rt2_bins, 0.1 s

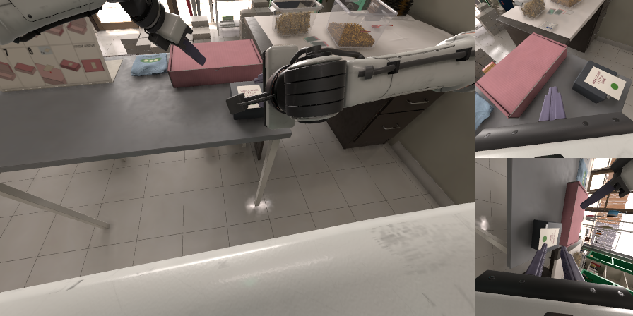R 510 -137 952, 82 -3 -56, 56 -2 83, 36. L 703 4 948, 41 -49 -77, -76 -65 0, 0. Base. Head -10 56. Camera 140 -12 1218, 55 -10 -83, -17 -98 0

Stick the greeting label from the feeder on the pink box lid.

0 126 128 121 128 116 126 192 128 128 128 128 128 128 247 128 128 128 128 128
